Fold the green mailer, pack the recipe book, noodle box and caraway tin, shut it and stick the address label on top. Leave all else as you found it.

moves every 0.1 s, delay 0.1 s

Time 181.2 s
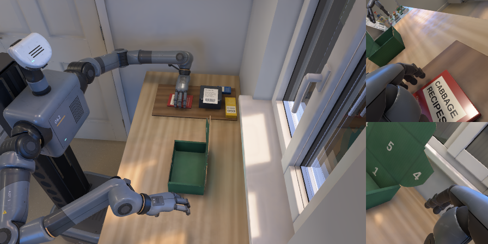C548 R481733356525597506594474522093t517492623i529601625m506602624r482602621e362712324 L489761531500600500516500599096t517524617i530382616m506380617r481381614e410716562

L500505500
L500505500
L499505500
L499505500
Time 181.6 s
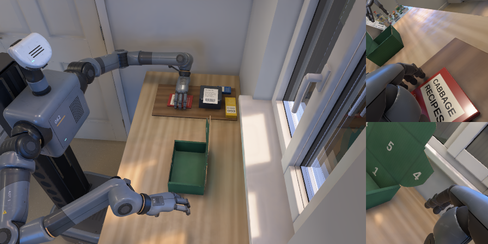C548 R481733356525597506594474522093t517492623i529601625m506602624r482602621e362712324 L489763531500600500516500599096t517524617i530382616m506380617r481381614e410716561

L500504500
L500503500
L500500500
hold
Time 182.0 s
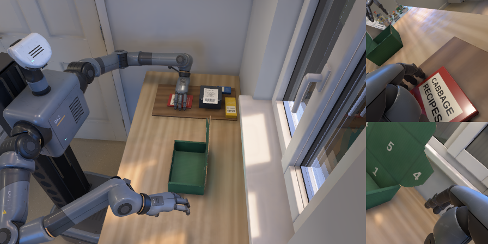C548 R481732356525597506594474522093t517492623i529601625m506602624r482602621e362712324 L489764531500600500516500599096t517524617i530382616m506380617r481381614e410717561

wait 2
Lm500501500
hold
Lt500495502i500504503m500506504r501506504
L500499500t500490505i499509506m500511507r501512507
Lt500489505i499511507m500513507r501513506
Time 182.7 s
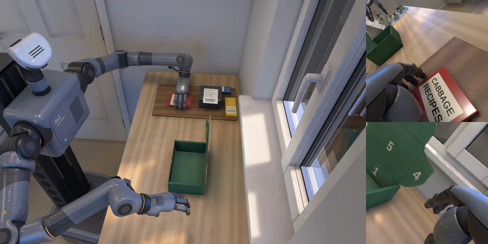C548 R481733356525597506594474522093t517492623i529601625m506602624r482602621e362712324 L489764531500600500516500599096t517523617i530383616m506381617r481382615e410717561

L500500501t500493504i499509505m500509504r501506503
Lt500498501i499506503m500509503r500504501
L500502502t500499501m500508503
L500501501t500498501
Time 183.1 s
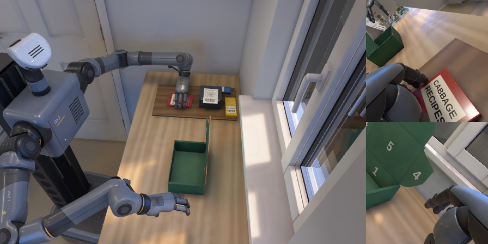C548 R481733356525597506594474522093t517492623i529601625m506602624r482602621e362712324 L489763530500600499517501599096t517513622i529393623m506386622r482393621e410717561

Lm500503500r500503500
Lt500490503i500506502m500507501r500500501
Lt500484504i499509503m500508502r500504500
L500501501t500484504i499510503m500508502
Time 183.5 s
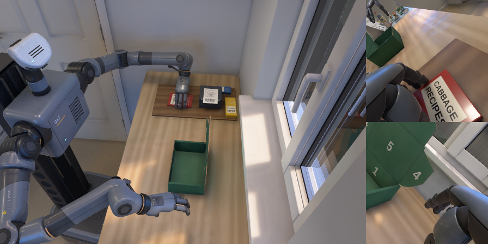C548 R481733356525597506594474522093t517492623i529601625m506602624r482602621e362712324 L489763530500600499516501599096t517511622i529395624m506389623r482396621e410717561

Lt501488503i499508502m500507502r500501500
Lt501492502i500506502m500505501r500502501
Lt501495501i500504501m500503501
Lt501501500i500501500m500501501r500501500
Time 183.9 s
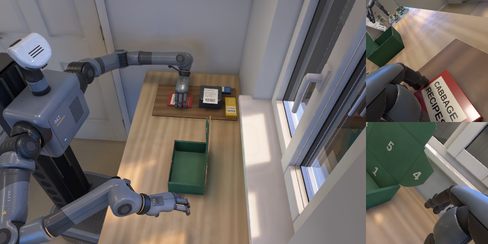C548 R481733356525597506594474522093t517492623i529601625m506602624r482602621e362712324 L489762530500600499516501599096t516510623i529397624m506392624r482396621e410717561

L500500501500500500500t501499500
L500501501501500500500
L500501501t500493502m500502500r500501500
Lt500489503i500501500m500504500
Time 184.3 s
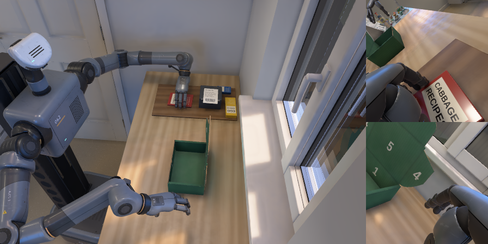C548 R481733357525597506594474522093t517492623i529601625m506602624r482602621e362712324 L489762531500600499517501599096t517513622i529398625m506392625r482397621e409717562

Lt500492502m500503500
Lt500494502i500499500
Lt500496502m500500501
Lt501493501i500496499m500508501r499492498
Lt501492502i499505502m500509501
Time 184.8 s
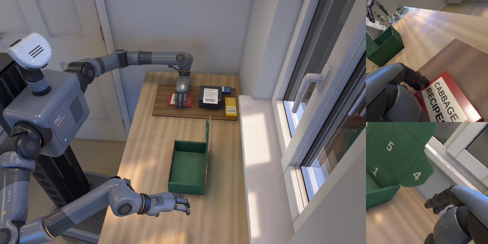C548 R481733356525597506594474522093t517492623i529601625m506602624r482602621e362712324 L489762531500600500516500599096t517511622i529396624m506393624r482397621e409716562

Li499508502r499492497
Lt500495501m500505501r499492497
Lt500493502i499506502m500503501r499492497
Lt501491502i500504501m500501500r499492497
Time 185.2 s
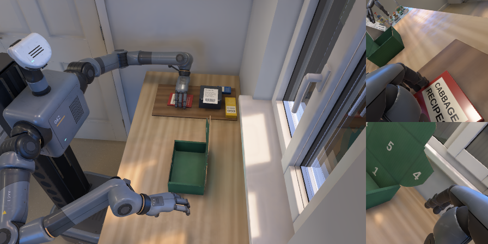C548 R481733356525597506594474522093t517492623i529601625m506602624r482602621e362712324 L489762530500600499517501599096t517512622i529399625m506398625r481386617e410716562

Lt501490502r499493497
hold
hold
Li499508502r500496498
Lm500504500
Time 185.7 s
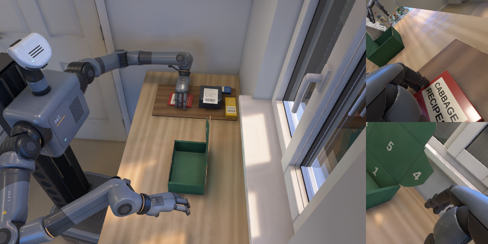C548 R481733356525597506594474522093t517492623i529601625m506602624r482602621e362712324 L489762531500600499517501599096t517511622i529398625m506397625r480378614e410716562

Lm500505500r500497498
Li499505501
L500500501t501490502m500505500
L500495501r500499500
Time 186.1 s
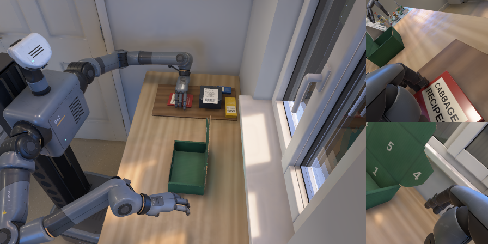C548 R481733356525597506594474522093t517492623i529601625m506602624r482602621e362712324 L489762531500600499516501599096t517512622i529399625m506399624r480374612e410716562

L500490501
L500488500
L500490499
L500494499
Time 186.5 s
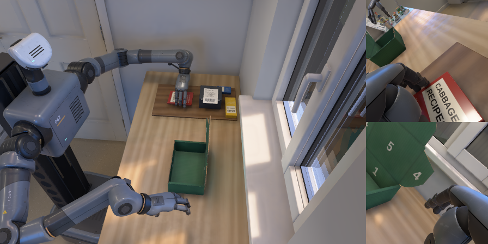C548 R481733357525597506594474522093t517492623i529601625m506602624r482602621e362712324 L489759531500600500516500599095t517512622i528400625m506399624r480373612e410715562

hold
hold
L500475500
L500451497
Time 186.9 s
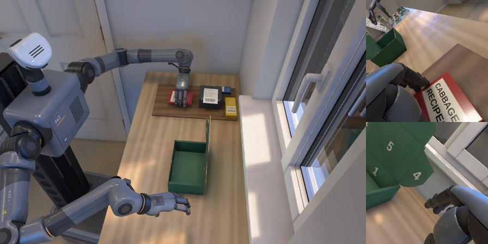C548 R481733357525597506594474522093t517492623i529601625m506602624r482602621e362712324 L489757531499600500516500599095t517512622i528400625m506399624r480373612e410715562

L501447485
L502459471
L504476457500499501500
L505492446e514502491
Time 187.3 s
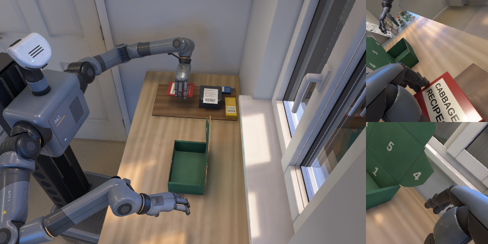C548 R481732357525597506594474522093t517492623i529601625m506602624r482602621e362712324 L490736519500600501516499599095t517512622i528400625m506399624r480373612e415709561

L505499442
L504500442
L504500441499499499500
L504500441
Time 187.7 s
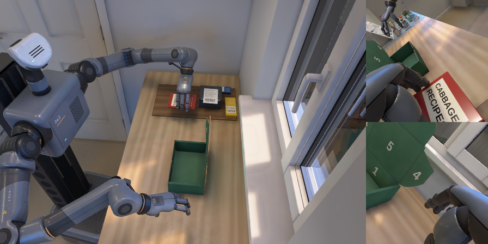C548 R481733356525597506594474522093t517492623i529601625m506602624r482602621e362712324 L491736497499600501516499599095t517512622i528400625m506399624r480373612e421711556

L504500442
L504500442500499500500
L504500441
L503501442
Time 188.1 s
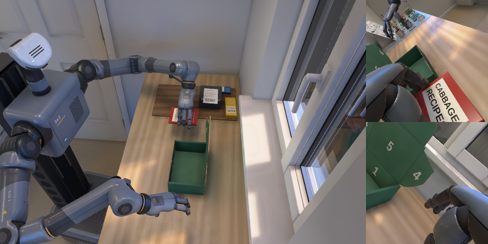C548 R481733357525597506594474522093t517492623i529601625m506602624r482602621e362712324 L493736471499600501514499599095t517512622i528400625m506399624r480373612e431714546

L502501442499499499500
L502500441
L503500441
L503501442500499499500
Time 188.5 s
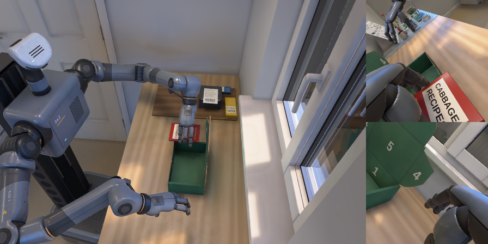C548 R481733357525597506594474522093t517492623i529601625m506602624r482602621e362712324 L493736445499600501513499599095t517512622i528400625m506399624r480373612e441716531

L504502442
L505504446
L506509463e508496471
L507513482
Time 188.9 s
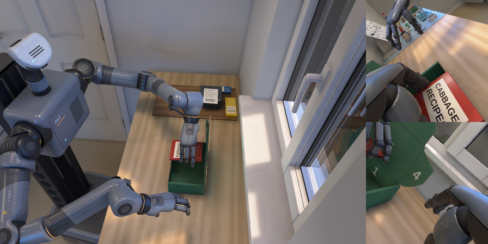C548 R481733356525597506594474522093t517492623i529601625m506602624r482602621e362712324 L495737421500600501513499599095t517512622i528400625m506399624r480373612e448715512

L505509495
hold
hold
hold
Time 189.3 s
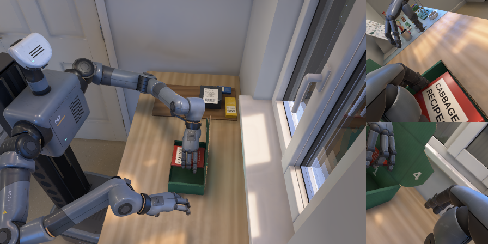C548 R481733357525597506594474522093t517492623i529601625m506602624r482602621e362712324 L496740418500600501512499599095t517512622i528400625m506399624r480373612e448715508

L502512500
L505524500
L504530500
L502529501
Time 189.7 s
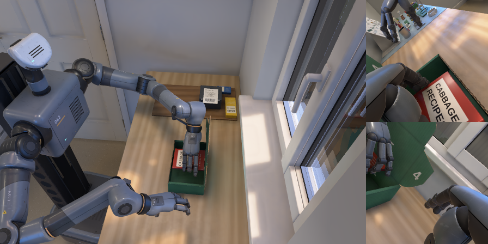C548 R481733356525597506594474522093t517492623i529601625m506602624r482602621e362712324 L498747418500600501512499599095t517512622i528400625m506399624r480373612e448717507

L501529501
L502527500
L503521500
L503513500
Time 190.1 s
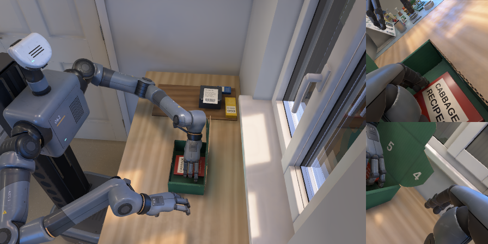C548 R481733356525597506594474522093t517492623i529601625m506602624r482602621e362712324 L498760418500600501512499599095t517512622i528400625m506399624r480373612e446721507

L501506500
hold
hold
hold
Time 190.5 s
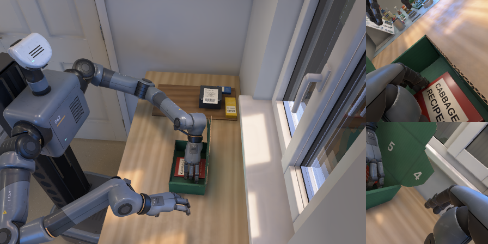C548 R481733356525597506594474522093t517492623i529601625m506602624r482602621e362712324 L499762418500600501512499599095t517512622i528400625m506399624r480373612e445723506

hold
L500501500
L500504500
L500505499
L500504499
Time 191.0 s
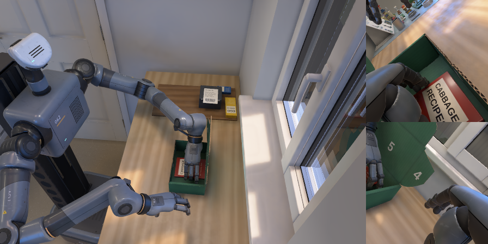C548 R481733356525597506594474522093t517492623i529601625m506602624r482602621e362712324 L499763418500600501512499599095t517512622i528400625m506399624r480373612e445723506

L500503500500499500500
L500499500500500500500
L500499500
hold
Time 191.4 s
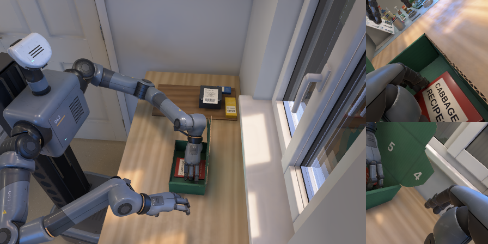C548 R481733356525597506594474522093t517492623i529601625m506602624r482602621e362712324 L499763418500600500512500599095t517512622i528400625m506399624r480373612e445723506

hold
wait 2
Lt500495501i500503501m500502500
Lt500499500i500499500m500500501
Lt500501500m500499500r500499499
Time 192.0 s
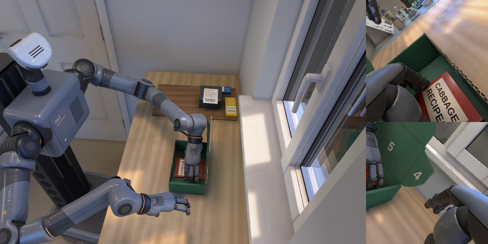C548 R481733356525597506594474522093t517492623i529601625m506602624r482602621e362712324 L499764418500600500512500599096t517512622i528400625m506399624r480373612e445723506

L500500501500499500500t500502500i500499500m500499500r500498498
Lt500502500i500498500m500498500r500497498
Lt500503499i500497499m500497500r500497497
Lt500505498i501491496m500493499r500499498
